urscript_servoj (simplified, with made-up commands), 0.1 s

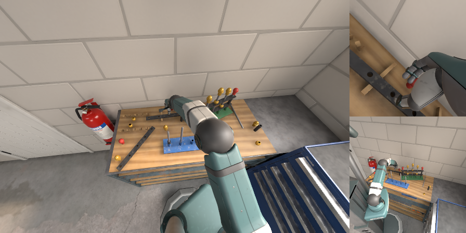R joints -72 54 73 17 6, 264 690 90, -6 2 -100, 39 92 0, 39, tips 16 20 124, 24 74 125, 6 74 125. Torso joints 651. Base. Head 53 54. Camera -16 232 763, 35 47 -81, 80 -60 0
servoj([-1.2582, 0.9342, 1.2658, 0.2953, 0.1038])
rq_move(153)
set_thumb([0.016, 0.020, 0.124])
set_index([0.024, 0.074, 0.125])
set_middle([0.006, 0.074, 0.125])
set_torso([0.651])
set_base([0.000, 0.000, 0.0000])
set_head([0.9318, 0.9486])

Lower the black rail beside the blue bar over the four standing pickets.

servoj([-1.2572, 0.9536, 1.2697, 0.2695, 0.1022])
rq_move(140)
set_thumb([0.015, 0.018, 0.124])
set_index([0.024, 0.076, 0.125])
set_middle([0.006, 0.076, 0.125])
set_base([0.000, 0.000, 0.0003])
